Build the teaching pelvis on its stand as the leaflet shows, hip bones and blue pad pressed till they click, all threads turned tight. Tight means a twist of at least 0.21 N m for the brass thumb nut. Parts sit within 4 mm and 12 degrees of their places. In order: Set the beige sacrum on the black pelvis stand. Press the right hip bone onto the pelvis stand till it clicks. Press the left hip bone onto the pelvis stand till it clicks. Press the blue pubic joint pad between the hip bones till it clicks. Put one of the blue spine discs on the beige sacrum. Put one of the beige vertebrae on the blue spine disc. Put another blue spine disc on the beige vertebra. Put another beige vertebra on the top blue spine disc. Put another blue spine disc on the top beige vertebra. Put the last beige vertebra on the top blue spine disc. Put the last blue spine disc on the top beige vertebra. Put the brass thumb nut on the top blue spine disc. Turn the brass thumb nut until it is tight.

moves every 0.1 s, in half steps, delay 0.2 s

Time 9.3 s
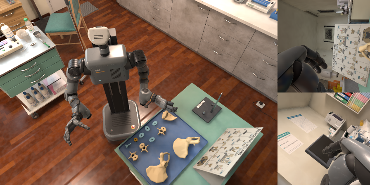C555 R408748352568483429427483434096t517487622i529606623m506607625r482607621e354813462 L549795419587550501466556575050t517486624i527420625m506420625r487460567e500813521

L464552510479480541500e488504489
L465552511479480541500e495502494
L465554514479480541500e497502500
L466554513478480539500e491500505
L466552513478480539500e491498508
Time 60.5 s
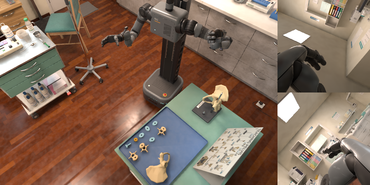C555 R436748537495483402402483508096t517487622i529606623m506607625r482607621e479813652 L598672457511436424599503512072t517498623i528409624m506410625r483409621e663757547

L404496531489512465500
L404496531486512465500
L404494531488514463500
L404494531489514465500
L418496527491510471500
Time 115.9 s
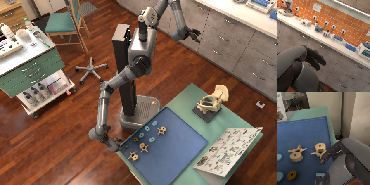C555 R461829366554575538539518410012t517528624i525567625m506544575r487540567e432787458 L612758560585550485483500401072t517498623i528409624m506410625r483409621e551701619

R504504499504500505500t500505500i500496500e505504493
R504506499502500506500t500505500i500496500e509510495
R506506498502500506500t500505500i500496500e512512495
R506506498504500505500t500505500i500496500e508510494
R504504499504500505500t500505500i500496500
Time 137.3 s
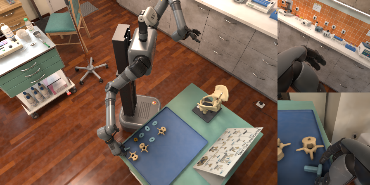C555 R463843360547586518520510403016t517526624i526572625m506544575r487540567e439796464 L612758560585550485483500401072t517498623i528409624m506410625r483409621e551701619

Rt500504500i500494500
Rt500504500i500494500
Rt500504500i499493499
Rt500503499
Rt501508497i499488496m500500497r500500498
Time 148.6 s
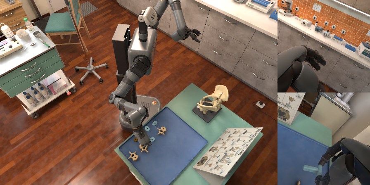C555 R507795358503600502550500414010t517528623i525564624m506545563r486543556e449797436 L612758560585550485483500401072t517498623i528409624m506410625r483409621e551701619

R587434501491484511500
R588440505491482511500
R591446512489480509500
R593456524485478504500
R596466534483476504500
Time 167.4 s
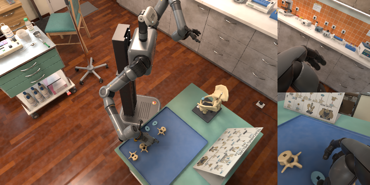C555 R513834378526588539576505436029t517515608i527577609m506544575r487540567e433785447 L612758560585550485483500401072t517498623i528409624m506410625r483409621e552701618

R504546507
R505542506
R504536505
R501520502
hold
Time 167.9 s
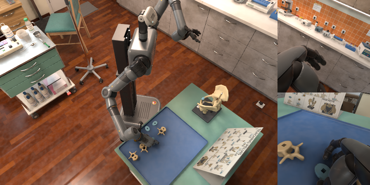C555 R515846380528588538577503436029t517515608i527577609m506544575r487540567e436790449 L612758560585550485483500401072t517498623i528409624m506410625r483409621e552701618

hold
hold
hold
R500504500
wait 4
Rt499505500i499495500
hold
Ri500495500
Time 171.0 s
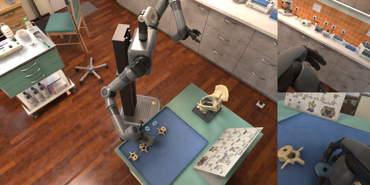C555 R517837380532587537576500434017t517522608i526567609m506544565r487541558e434788450 L612758560585550485483500401072t517498623i528409624m506410625r483409621e552701618

R587464511502522462500r500499503
R590468511502522459500e545558538
R588468512502520459500e553558542
R588468512504522461500e547546534
R590468514502522462500e534530521
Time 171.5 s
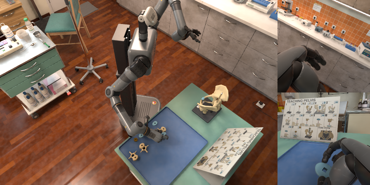C555 R540826383565570530559479422017t517522608i526567610m506544568r487541561e443800458 L612758560585550485483500401072t517498623i528409624m506410625r483409621e552701618

R591470512501522460500e529524513
R591468512502520462500t501502498e539528512
R590470511503520463500i500495498r500501499e553536516
R591470512501518467500m500500499e559536511
R592468514501514476500t500503499i499494498m500500498r500501498e553528495
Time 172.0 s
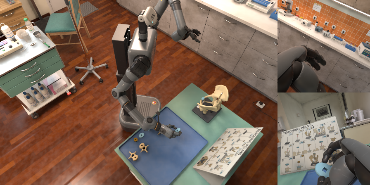C555 R565816386590541517532465412017t518522608i526567610m506544568r487541560e454808462 L612758560585550485483500401072t517498623i528409624m506410625r483409621e552701618

R591468512500508487500m500500497r500501498
R589468509501504494500r500501498
R576472507m500501498r500501498
R556478505
R532486504
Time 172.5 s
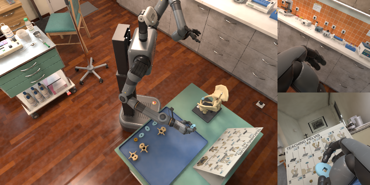C555 R589807389595529511522463410016t517523608i526567610m506544565r486543558e465812453 L612758560585550485483500401072t517498623i528409624m506410625r483409621e552701618

R513492503t501501499i500495498
R501498502t501500499i500496498m500500501r500499501
Rm500499502r500499502
Rm500499503r500499503
Rm500499503r500499503 B500500497
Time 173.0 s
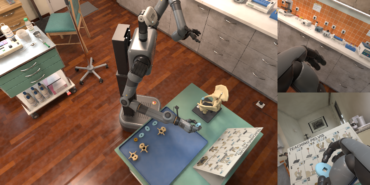C555 R594805389595530511522463410017t518522608i526567609m506545565r487542558e466812449 L612758560585550485483500401072t517498623i528409624m506410625r483409621e552701618

B500500486
B500500471
R497500497 L500500497 B500500455
B500500444
B500500436
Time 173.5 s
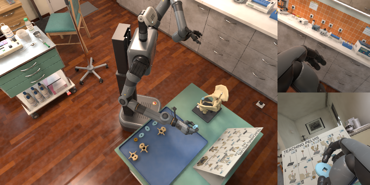C555 R583805382595530503515463408017t518522607i526567609m506544568r487541561e461812450 L614758551584550479476500403072t517498623i528409624m506410625r483409621e559701613

R499500498 L499500498 B500500429
R497500500 B500500427
B500500427
R498500501500502500500 B500500430
B500500438
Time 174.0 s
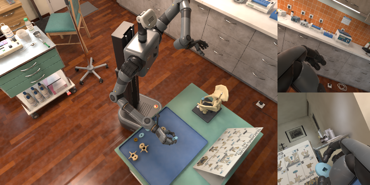C555 R542806362593530479491463408017t518522607i526567609m506544568r487541561e442812460 L616758517576550458451500413072t517498623i528409624m506410625r483409621e579701592

B500500448
R503498500 B500500461
B500500474
L501500502 B500500489
R504500502 L503500503
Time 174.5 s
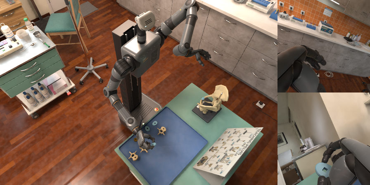C555 R512805354587530462474463411017t518522607i526567609m506544568r487541561e432812469 L613758494567550445437500423072t517498623i528409624m506410625r483409621e590701574

hold
hold
hold
hold
R520484512500496503500
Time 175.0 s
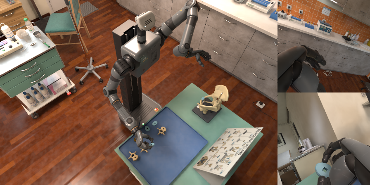C555 R512805355587530461473463411017t518522607i526567609m506544568r487541561e432812469 L613758494567550445436500423072t517498623i528409624m506410625r483409621e590701574

R542464525501490507500
R559450537501486510500
R568444544500482513500
R574442548502480514500e445408390
R577440548502480514500e467406389
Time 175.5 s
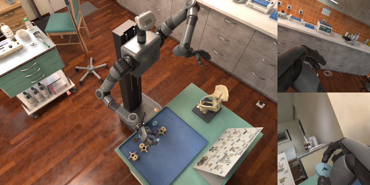C555 R524796362588536470485462409017t518522607i526567609m506544568r487541561e417799454 L613758494567550445436500423072t517498623i528409624m506410625r483409621e590701574

R578438547502482514500e490408394
R578438547502482514500t501502499i500495498m500500499r500500499e509412399
R578438550502480514500i500496499e521412404
R578440550500480513500i500495498e533414412
R578440550499480514500r500500499
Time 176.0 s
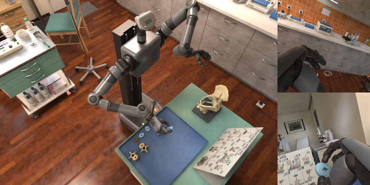C555 R545780376587548486506463407017t518522607i526567609m506544567r487541560e415775426 L613758494567550445436500423072t517498623i528409624m506410625r483409621e590701574

R579446548500482516500t500503499i499494498m500501498r500501498
R582454551503480516500
R586462553503478516500m500501498r500501498
R589474553500478516500m500500498
R592482556500478516500t501502499
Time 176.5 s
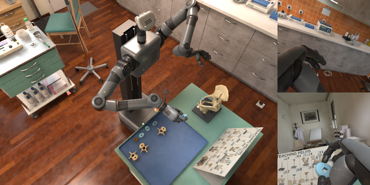C555 R567768390580560502528466410017t518523608i526567610m506545565r487542558e432760407 L613758494567550445436500423072t517498623i528409624m506410625r483409621e590701574

R593486558500478516500e603500464
R594486560502476514500
R594486560503476516500
R594488560501478517500
R594488560500476516500
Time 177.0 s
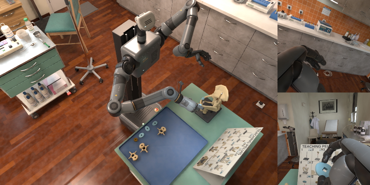C555 R591764406568571518551473418017t518523608i526567610m506545563r486543557e460760398 L613758494567550445436500423072t517498623i528409624m506410625r483409621e590701574

R597488560501474517500e611474501
R597490560501472520500
R598492558501468523500
R597494557503464526500
R594496557503462526500
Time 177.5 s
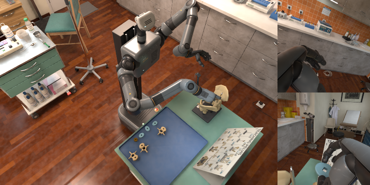C555 R616763422546582533574485434017t518523608i526567610m506545563r486543557e490752400 L613758494567550445436500423072t517498623i528409624m506410625r483409621e590701574

R587508555502462524500
R575522546501468523500
R546536530500482513500
R517542514
R501530502502500499500
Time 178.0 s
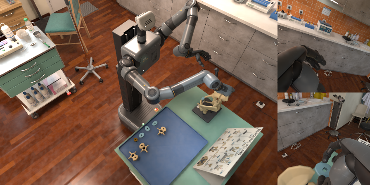C555 R635766435516589544591504458017t518523608i526567610m506545563r486543557e516744413 L614758494567550445437500423072t517498623i528409624m506410625r483409621e590701574

Rt501501499i500495499m500500501
Rt500500499i499496499m500500502r500499501
Rm500500503r500499502
Rm500500503r500499503
Rm500499503
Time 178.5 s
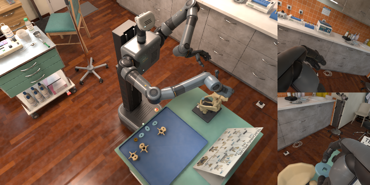C555 R635770435516588544591504458017t518522608i526567610m506545565r487542558e516746413 L613758494567550445436500423072t517498623i528409624m506410625r483409621e590701574

R497502500500502500500
R498502501500508500500
R498502501500512503500
R498502501500512503500
R500502500500512503500e499488498
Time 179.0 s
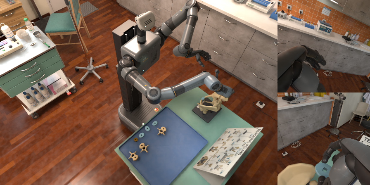C555 R635771435518588543589505454017t518522607i526567610m506544568r487541560e516747413 L613758494567550445436500423072t517498623i528409624m506410625r483409621e590701574

R500502500500512503500
R498508501498508501500
R497520503498504501500
R498526501
R501526502
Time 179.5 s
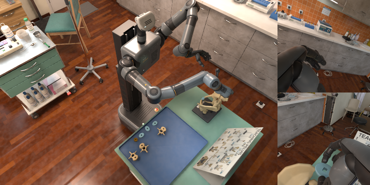C555 R635773435520589541584506446017t518522607i526567610m506544568r487541560e515746413 L613758494567550445436500423072t517498623i528409624m506410625r483409621e590701575

R500528500
R500530500
R500540500
R500556500
R498570501
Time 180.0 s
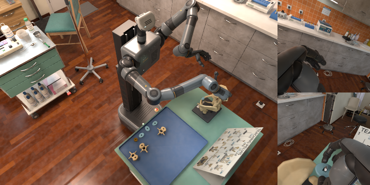C555 R635781435520589541584506446017t518522607i526567610m506544568r487541560e515750413 L613758494567550445436500423072t517498623i528409624m506410625r483409621e590701575

R501574502
R501568502
R500556503
R498540501
R498532501e500508503
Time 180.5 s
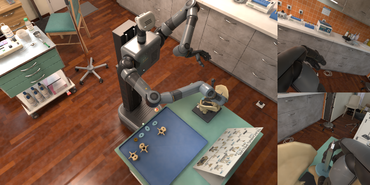C555 R635799435520589541584506446017t518522607i526567610m506544568r487541560e514759414 L613758494567550445436500423072t517498623i528409624m506410625r483409621e590701575

R501520502
hold
hold
hold
Ri500497499r500500501
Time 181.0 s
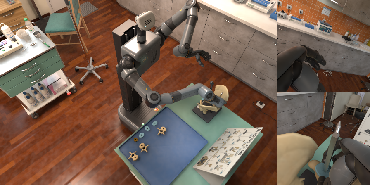C555 R635804435520589541584506446017t518522607i526567610m506544568r487541560e514760415 L613758494567550445436500423072t517498623i528409624m506410625r483409621e590701574

Rt501500500i500499500
Rt500499500i500501500r500500499
Rt500498500i500501500r500500499
Rt500498500i500502500
R500502500t500497500i500503500
Rt500495500i501507499m500500501r500500501
Rt500495501i501508499m500500504r500499504
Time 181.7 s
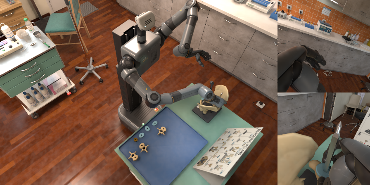C555 R635804435520589541584506446020t517520607i526569610m506544568r487541560e514761415 L613758494567550445436500423072t517498623i528409624m506410625r483409621e590701574

Rt500498500m500500505r500499505
Rm500500505r500499505
hold
Rr500500502
hold
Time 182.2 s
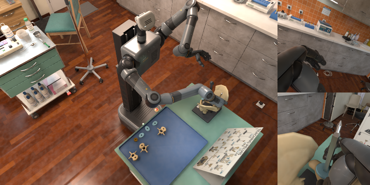C555 R635804435520589541584506446028t517516608i527577609m506543574r487540565e514761415 L613758494567550445436500423072t517498623i528409624m506410625r483409621e590701574

Ri500499500
hold
R499496498
R494476490
R489452478
R486438468
R481432461
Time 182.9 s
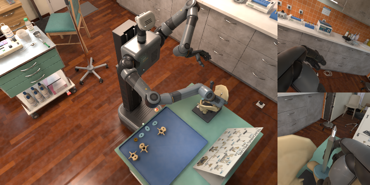C555 R634799433520589541584506446028t517516608i527577609m506543574r487540567e513759413 L613758494567550445436500423072t517498623i528409624m506410625r483409621e590701574

R473430449
R461436441
R437454446e438476460
R411472459e416486456
R396488472e400496458
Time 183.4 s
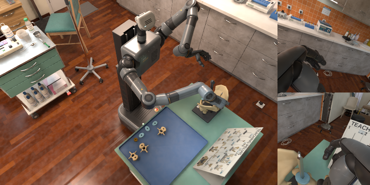C555 R624783420520589541584505446028t517516608i527577609m506543574r487540567e503751405 L613758494567550445436500423072t517498623i528409624m506410625r483409621e590701574

R392496480e396498467
R394506489e396496475
R396510494e392494483
R394514498e391492492
R392516502e388482500
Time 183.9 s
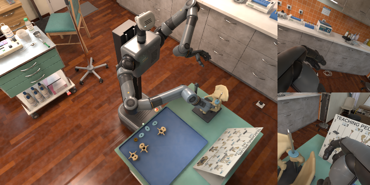C555 R596782415521589540584505446028t517516608i527577609m506543574r487540567e475750397 L613758494567550445436500423072t517498623i528409624m506410625r483409621e590701574

R393522506e390476509
R396524509e396468516
R400526511
R405524511503500500500
R424520509
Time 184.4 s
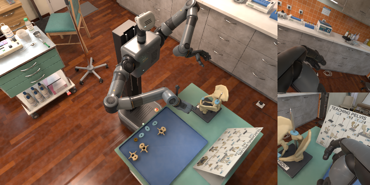C555 R567788416520589540584505446028t517516608i527577609m506543574r487540567e446743400 L613758494567550445436500423072t517498623i528409624m506410625r483409621e590701574

R445514506
R471508503
hold
hold
hold
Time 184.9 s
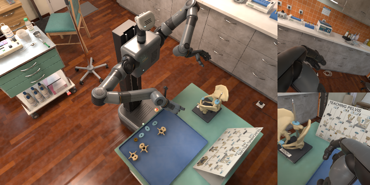C555 R555791417521589541584505446028t517516608i527577609m506543574r487540567e434735405 L613758494567550445436500423072t517498623i528409624m506410625r483409621e590701574

hold
B500500495
B500500486
B500500475
R499502498 B500500466
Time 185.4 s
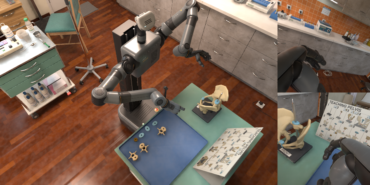C555 R554791417521589541584506445028t517516608i527577609m506543574r487540567e434735405 L613758493566550444436500423072t517498623i528409624m506410625r483409621e590701574

L497500497 B500500458
R496500498 B500500449
B500500442
L499498498 B500500437
B500500431
